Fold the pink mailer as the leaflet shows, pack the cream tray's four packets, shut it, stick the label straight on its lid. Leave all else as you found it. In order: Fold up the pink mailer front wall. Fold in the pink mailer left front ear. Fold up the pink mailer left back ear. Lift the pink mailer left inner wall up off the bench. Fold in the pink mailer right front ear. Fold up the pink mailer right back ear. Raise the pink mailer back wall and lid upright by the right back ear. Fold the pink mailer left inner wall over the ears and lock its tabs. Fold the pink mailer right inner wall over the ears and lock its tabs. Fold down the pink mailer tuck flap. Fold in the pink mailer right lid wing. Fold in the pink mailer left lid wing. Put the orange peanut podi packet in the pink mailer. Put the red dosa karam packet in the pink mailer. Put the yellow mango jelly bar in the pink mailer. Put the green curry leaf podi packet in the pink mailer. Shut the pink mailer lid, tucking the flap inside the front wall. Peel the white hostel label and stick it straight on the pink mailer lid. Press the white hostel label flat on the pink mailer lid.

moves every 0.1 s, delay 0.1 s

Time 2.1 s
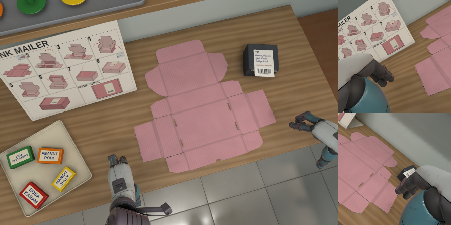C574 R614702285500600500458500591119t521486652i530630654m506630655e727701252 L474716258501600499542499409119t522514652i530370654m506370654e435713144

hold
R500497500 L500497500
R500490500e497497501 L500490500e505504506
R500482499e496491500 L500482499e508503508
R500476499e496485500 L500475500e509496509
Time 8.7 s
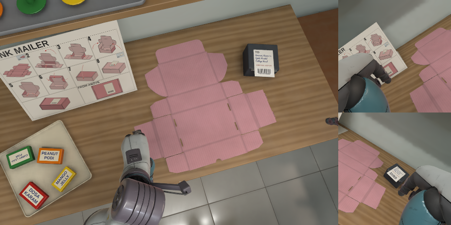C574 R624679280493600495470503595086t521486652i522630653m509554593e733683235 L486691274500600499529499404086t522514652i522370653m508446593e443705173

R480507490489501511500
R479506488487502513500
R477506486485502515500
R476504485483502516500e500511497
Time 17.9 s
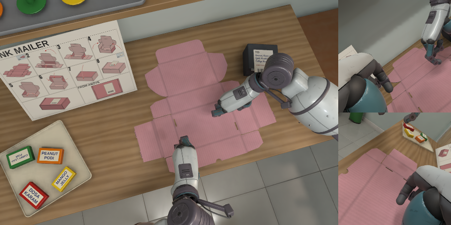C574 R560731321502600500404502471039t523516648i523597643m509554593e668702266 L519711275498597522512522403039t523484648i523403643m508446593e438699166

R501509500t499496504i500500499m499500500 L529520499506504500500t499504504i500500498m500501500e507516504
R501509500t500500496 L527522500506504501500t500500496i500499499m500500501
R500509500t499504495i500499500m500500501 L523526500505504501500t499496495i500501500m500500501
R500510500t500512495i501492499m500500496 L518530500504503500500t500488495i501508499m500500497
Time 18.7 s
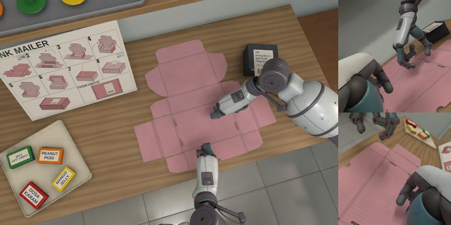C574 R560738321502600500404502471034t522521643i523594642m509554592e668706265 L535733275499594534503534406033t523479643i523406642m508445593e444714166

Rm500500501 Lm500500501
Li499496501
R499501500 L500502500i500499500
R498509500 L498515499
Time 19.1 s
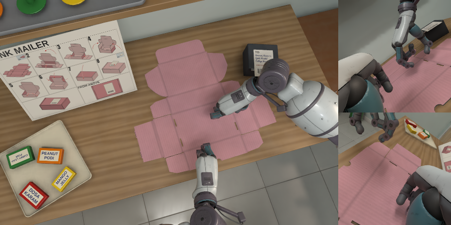C574 R560738321502600500404502471035t524519640i523596642m509554593e668706265 L535734275499594534503534406035t523480640i523404642m508446593e444715165

R497517500e499504498 L497527498500501500500
R497519501 L498529499
R497515501 L499523500
R498514500 L500517501
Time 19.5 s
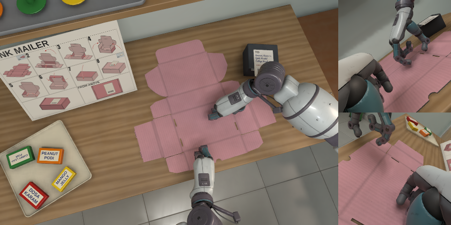C574 R559744322502600500404502471036t524519640i523596642m509554593e667707264 L535743274499594534502534406035t523480640i523404641m508446593e444718161

R500513500 L499511502
R501513500 L500506502
R501515501i499502501 L500503502
R501516501i499502502
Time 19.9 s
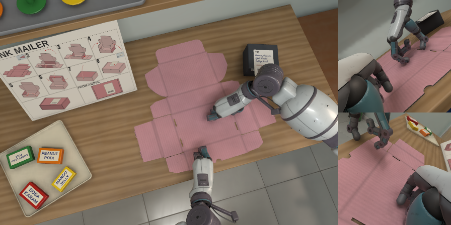C574 R558746321501600501404501471035t523519640i523595640m509554593e667709264 L535747274499594534502534406035t523480640i523404641m508446593e445721160

Rt499501500
Ri499502503
Rt499501501
Ri499503503
Ri499503504
Ri499504504 L499502503
L499502504
R502516501500500498500i499505504 L499502504
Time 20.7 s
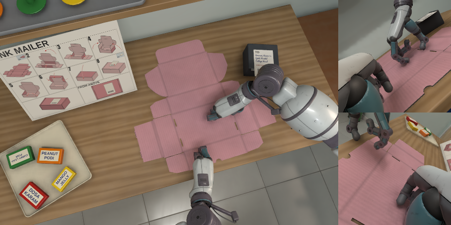C574 R558746321500600500404500471035t523519640i523594641m509554593e667709263 L535747274499594534502534406035t523480640i523404641m508446593e445721160

hold
Ri499506504 L499502502
hold
Ri499507503
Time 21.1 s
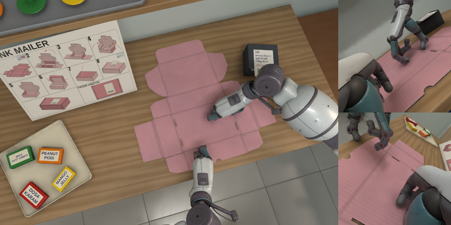C574 R558746321499600500404499471035t523520640i523595641m509554593e667710263 L534747275499594534502534406035t523480640i523404641m508446593e445721160

Rt499501500 L499504502
L499505502e499499500
Ri498507503 Le500499501
L499505503
Ri499507503
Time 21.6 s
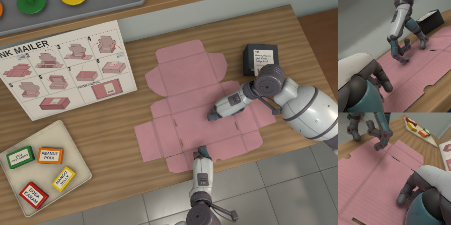C574 R558746321499600500404499472035t523520640i523595641m509554593e667710263 L534748275499594534502534406034t523479639i523404641m508446593e445720160

Ri499508503
L499504505t500502501
Ri498508503 L497503512
Rt500500501 L495502516
L495502514
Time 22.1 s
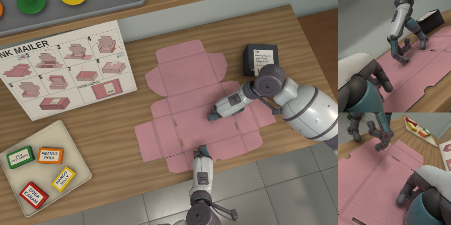C574 R558746321499600500404499472034t523520640i523596641m509554593e667710263 L534748276499594534502534406035t523480640i523404641m508446593e445720161

Ri498508504 L497503509
Rt500499500 L498503506
Ri498509503 L498501505t500499500
Ri498509503 L498496505t500498500
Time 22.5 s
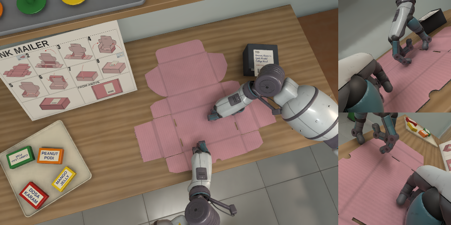C574 R558746321499600500404499471034t523520640i523596641m509554593e667710263 L533747279499594534502534406037t523482640i523404641m508446593e446720162

L497489506500500500500e498492505
Ri498510503 L497483509498500500500t500496499e498487511
L496481514495500500500t499496498e500484519
Rt499499501 L495482519489500499500
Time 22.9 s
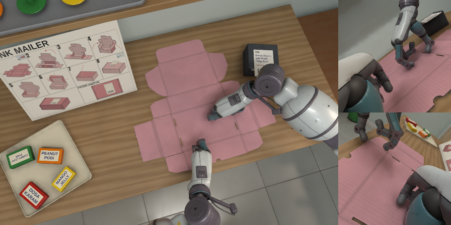C574 R558746322499600500404499471035t523520640i523596641m509554593e667710263 L533743280499594533502533406036t524481641i523404641m508446593e445717165

L494483524484500499500t499500500
Ri498510504 L492484529482500499500t500501500
L491489533481500500500
Rt498498500 L490495536481500500500
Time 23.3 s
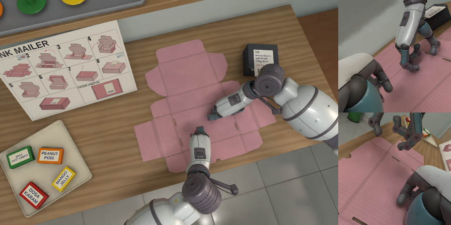C574 R558746322499600500404499471035t523521640i523596641m509554593e667710263 L531735288500599513503513401035t523480640i523404641m508446593e448709179

L490502537482500499500e519483539
L490508535486500499500
L490512530492499500500
Rt499499500 L492515523
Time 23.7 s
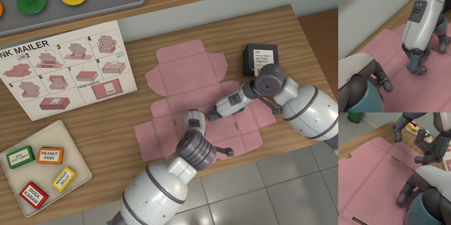C574 R558746322499600500404499471035t521520640i523596641m509554593e667710263 L527735301501599488502488401035t523480640i523404641m508446593e456703195

L494514517501500500500
Rt499500500 L496511511503500500500
L497508506
L498505503502500500500
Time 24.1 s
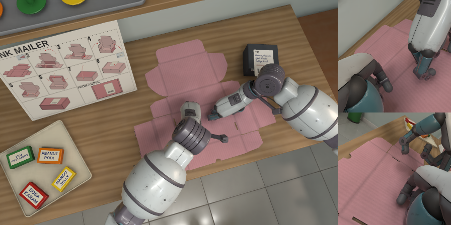C574 R558746322499600500404499471036t521519640i523596641m509554593e667710263 L525739308501599486503486401035t523480640i523404641m508446593e459704198

L500502497502501500500
Ri498511503 L502499482505502500500
Rt500501500 L502497471509505500500
L497496469513507500500e472504458
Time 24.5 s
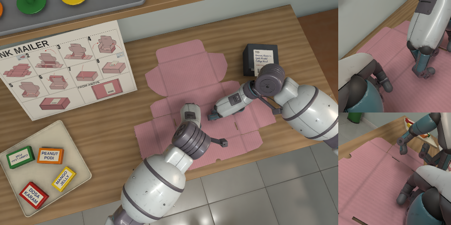C574 R558746322498600500404498471036t521520639i523596641m509554593e667710263 L525739306500600491501491400035t523480640i523404641m508446593e457705194

L492495472515509499500
Rt501500500i498510504 L490498472515511498500
L489503472514512498500
L487507471513512497500
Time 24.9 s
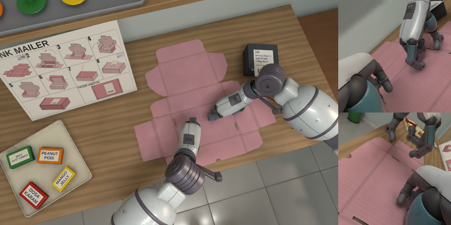C574 R559746322498600500404498471035t521520639i523597641m509554593e667710263 L523737293501599512489512401035t523480640i523404641m508446593e445707175

L483512473512512497500
Rt501500500 L477521481511511497500
L476525490508508497500
Rt501499501 L484517497504504497500
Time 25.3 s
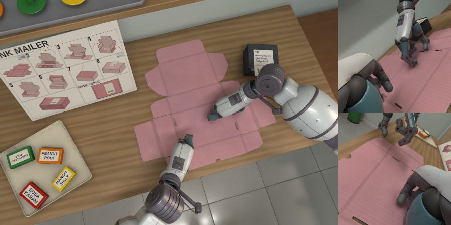C574 R558746322498600500404498471035t522520639i523596641m509554593e667710263 L517740282507595530473531409035t523480640i523404641m508446593e436707152

hold
hold
Rt501499500 L500502503499500500500
Ri498511503 L503495501499499500500
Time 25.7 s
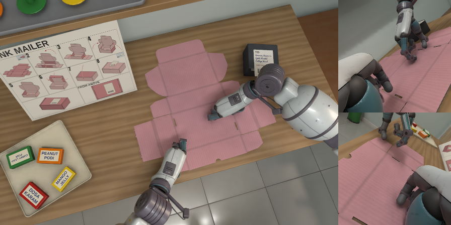C574 R558746322498600500404499471035t522521640i523596642m509554593e667710263 L513744281511594533471535411035t523480640i523404641m508446593e434707146

L511477498499495500500e500496508
L524468494500489500500
L541479489500482500500
Rt501499501 L547499487499478500500
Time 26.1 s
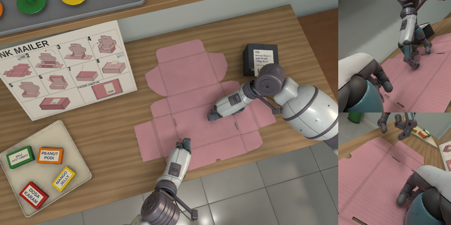C574 R558746322499600500404499471035t523520640i523596641m509554593e667710263 L518736280508594534478535409035t523480640i523404641m508446593e435707149

L537516491500481500500
L523527496500488501500e521530516
L510532499e512519503
L502527502e505511496
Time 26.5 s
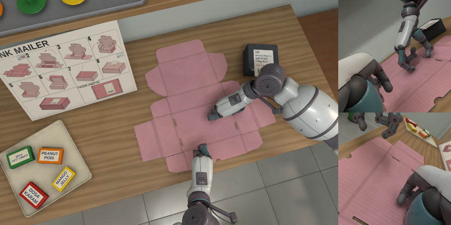C574 R559746322499600500404499471035t523520640i523597641m509554593e667710263 L534739275500594534501534406035t523480640i523404641m508446593e445722159

L498521504e502507495
Rt501498500 L498513505e501504498
hold
L499503502
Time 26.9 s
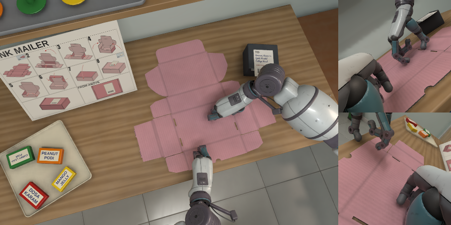C574 R559746322499600500404499471035t523520640i523597641m509554593e667710263 L534748275499594534502534406035t523480640i523404641m508446593e447725158

L499503502
hold
R499516500 L498503505
R499515500t500499501 L497503512t500501501
R499514500 L496503516
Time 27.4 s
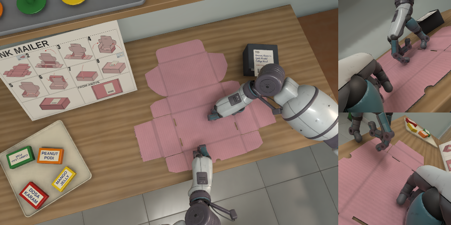C574 R558746322499600500404499471036t524519640i523597641m509554593e667710263 L534748276499594534502534406035t523480639i523404641m508446593e447725158

L496503514
L497503509
hold
L498501505
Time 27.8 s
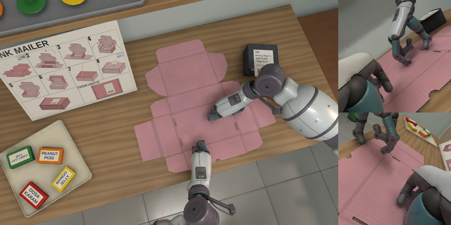C574 R558746322499600500404499471036t523519640i523597642m509554593e667710263 L533747279499594533502533406037t524482640i523404641m508446593e448725161

L498496505t499498500
L498489506
Rt499500500 L498483509498500499500t499496499e498489512
L496480514495499499500e499484521
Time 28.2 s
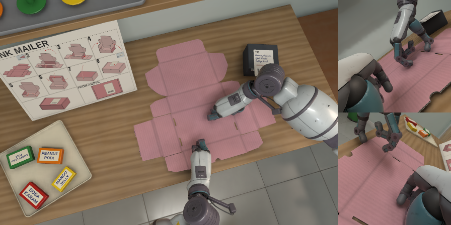C574 R558746322499600500404499472036t524519640i523597642m509554593e667710263 L533744280499594533502533406038t523483641i523404641m508446593e448725162

L495480520489499500500t500495498e503481531
L494481526485500500500t501494497e507479539
L493482532483500499500e512477545
Ri499509503 L492488536481500499500t501493497e515478546
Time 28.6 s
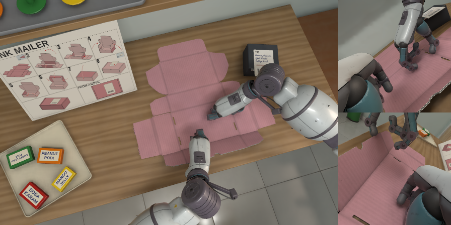C574 R558746322499600500404499472036t523520640i523598642m509554593e667710263 L530736286499599516502517401038t522483641i523404641m508446593e449717173

L490495540481500499500t501494497
Ri499508503 L490503540483500499500
L491510537487500500500
Ri499507503 L491513532491500500500
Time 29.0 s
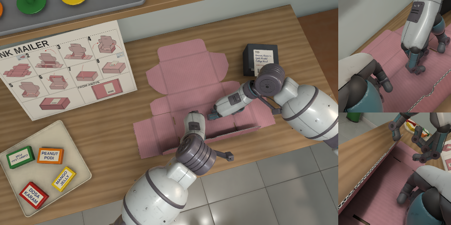C574 R558746322499600500404499472037t523520640i523598642m509554593e667710263 L527734300501599490502490401033t523478639i523404641m508446593e456709191

L493514525497499500500t501499500
L494514518502499500500t501499500
Ri499506503 L496511511t501500500
L498508506503500500500t500500501
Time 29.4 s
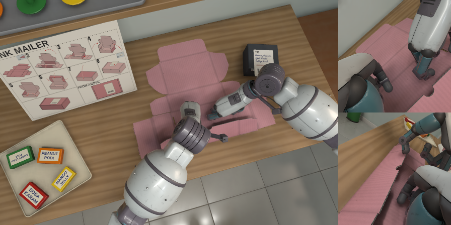C574 R558746322499600500404499472037t523520640i523598642m509554593e667710263 L525739309501599486502486401034t524478638i523404641m508446593e462708198

L499505503
Rt500501500i499505503 L500503496503501500500
L502501482506503500500t500501502e485503480
L502499470510505500500
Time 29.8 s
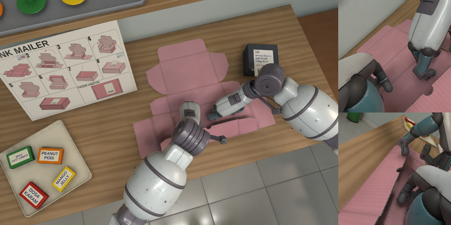C574 R558746322499600500404499472036t523520640i523598642m509554593e667710263 L525740308500599489501489401034t523479639i523404641m508446593e461710197

L497495468513507500500t499501501
Rt501500500i500504503 L492495470515509499500
L490497472515511498500
Rt501499500 L489502470514512498500t499499500
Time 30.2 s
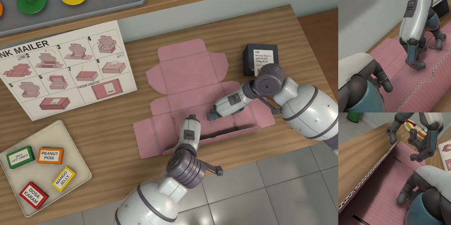C574 R558746322499600500404499472035t523520640i523597642m509554593e667710263 L523737296500600509491509401036t523481640i523404641m508446593e451712181

L487505469514512497500
L483511471513512496500
Ri500504502 L478520479511511496500t501500500e479493444
L478523488508509497500
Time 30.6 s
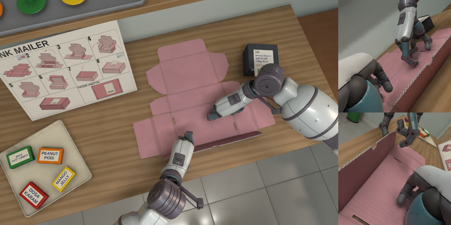C574 R558746322499600500404499472036t524520640i523597642m509554593e667710263 L517740284507596528475529408035t522480640i523404641m508446593e440713157

L486515496504505498500
Rt499500500
hold
L500502501500500500500
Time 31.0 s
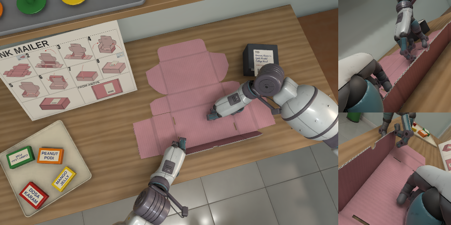C574 R558746322499600500404499472036t524520640i523597641m509554593e667710263 L513744282511594533470534411035t523480640i523404641m508446593e436711146

hold
Ri500503503
hold
Ri500503503
L501502501
Ri500502503 L501503501
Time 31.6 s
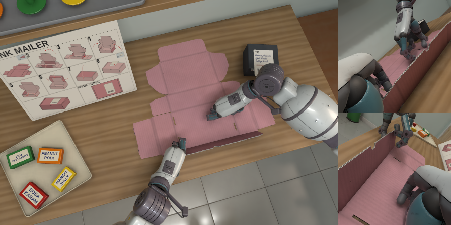C574 R558746322499600500404499472036t523520640i523597641m509554593e667710263 L513745282511594533470535411035t523480640i523404641m508446593e436711146

hold
hold
hold
L494498511499509500500
L488493521499517500500
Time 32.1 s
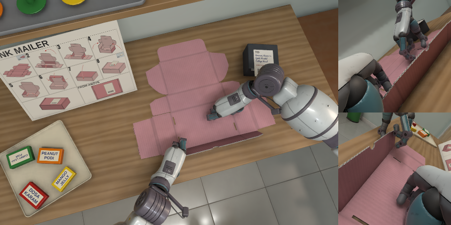C574 R558746322499600500404499472036t523520640i523597641m509554593e667710263 L513745282511594533470535411035t523480640i523404641m508446593e436712146

L487490527500521500500
L495492527500523500500
L502492527500524500500
L511493527499527500500t499500499
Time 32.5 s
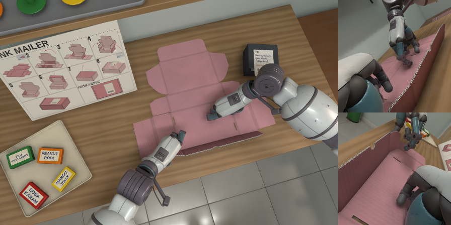C574 R558746322499600500404499472036t523520640i523596642m509554593e667710263 L510742291519594528446534423035t524480640i523404641m508446593e436704155

L519494525499531500500
L528496519499532501500
L532497513498530503500t499499500
L534501505497527506500t499499500
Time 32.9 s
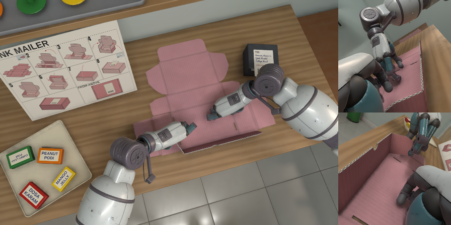C574 R558746322499600500404499472035t523520640i523596642m509554593e667710263 L518739299529594518419534452036t523481640i523404641m508446593e445708175

L534504499497525508500e524491543
L533509494497521509500
L530511491497517510500
L524513487498513507500
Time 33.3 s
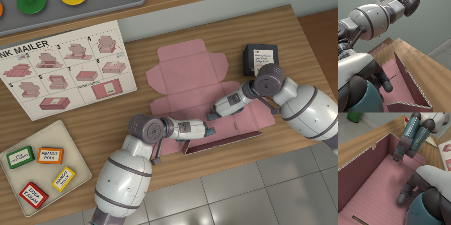C574 R558746322499600500404499472035t523520640i523596642m509554593e667710263 L532740298523597505404524484035t522480640i523404641m508446593e455706192

Rt501500500 L518510487499510503500
Ri500503502 L509508491499506501500
hold
L491496508500496497500
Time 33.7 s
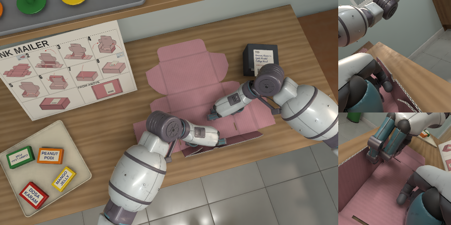C574 R558746322499600500404499472036t523520640i523596641m509554593e667710263 L540744293517598501402517499035t522480640i523404641m508446593e459707196

R502514500t500500501 L478489517500490494500t501500500
Ri500503503 L460486516500486492500e485496483
L446488509501486491500e479497473
Ri500502503 L440493507502489492500e481500473
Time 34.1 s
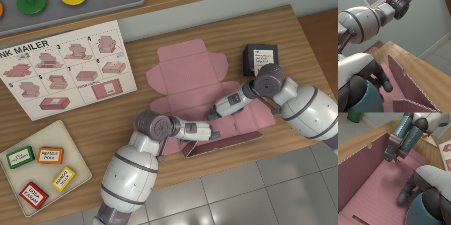C574 R558746322499600500404499472035t523520640i523597641m509554593e667710263 L532740297524597503404524488035t523480640i523404641m508446593e456706193

L442501511501494494500e491501486
Rt500499500 L450503522500497496500e502497504
L457502534500498498500
L466500544500499499500
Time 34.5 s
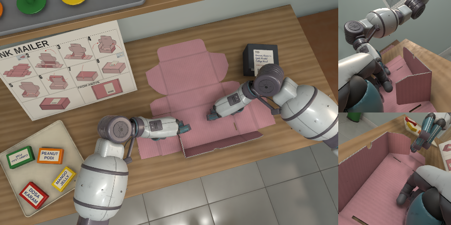C574 R558746322499600500404499472035t523520640i523596641m509554593e667710263 L508738302533594508409533477035t523480640i523404641m508446593e452706187

L473501550
L479506549
L484514543
L490521528
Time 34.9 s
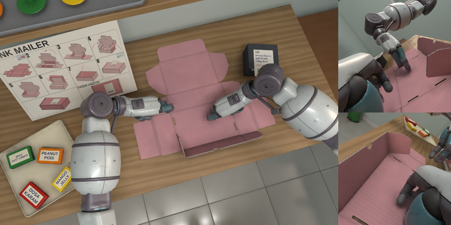C574 R558746322499600500404499472036t523520640i523596641m509554593e667710263 L495738321535593508410536477035t523480640i523404641m508446593e465700206

L496523514
L500521506e507501504
L503515504
L502509503
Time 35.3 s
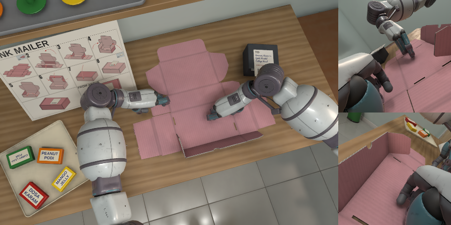C574 R558746322499600500404499472036t523520640i523596641m509554593e667710263 L493746328534594508409535477035t523480640i523404641m508446593e475697215

hold
hold
L499505502t500501500
Ri500503503 L499507502
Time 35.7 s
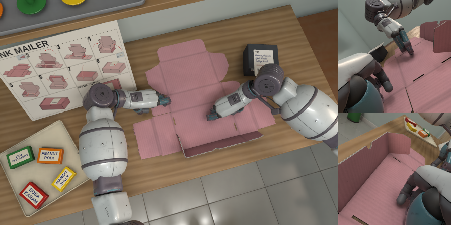C574 R558746322499600500404499472036t523520640i523596641m509554593e667710263 L494748328533594508409534477035t523480640i523404641m508446593e475698216

hold
Lt499502501
Lt499503502
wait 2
L507505502
